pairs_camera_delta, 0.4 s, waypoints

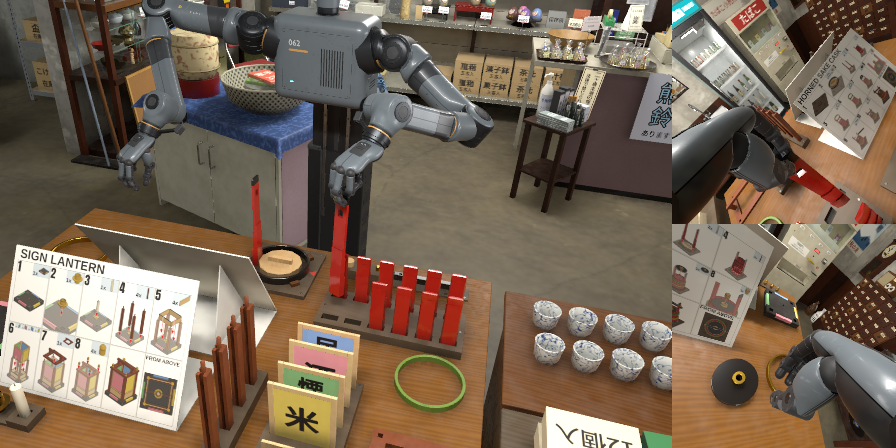R -545 -114 1568, -4 86 52, -66 37 -66, 17, tips 17 30 123, 25 63 125, 6 63 125, -13 40 67. L 15 -59 1259, -14 89 44, 68 -24 70, 1, tips 17 -37 123, 24 -56 125, 6 -55 124, -14 -43 56. Base. Camera 938, 4 -86 -51

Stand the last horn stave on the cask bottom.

R: position x=+0 y=+0 z=+0 grip=+1 index index_x=+1 index_y=+0 index_z=+0 middle middle_x=+0 middle_y=+0 middle_z=+0 ring ring_x=+0 ring_y=+0 ring_z=+0 | L: position x=-44 y=-49 z=+57 rotation rx=-3.4 ry=+26.7 rz=+16.6 grip=-1 thumb thumb_x=+5 thumb_y=-33 thumb_z=-17 index index_x=-1 index_y=+17 index_z=-8 middle middle_x=+0 middle_y=+16 middle_z=-9 ring ring_x=+0 ring_y=+0 ring_z=+0 | base forward=+0 left=+0 turn_left=+0.0
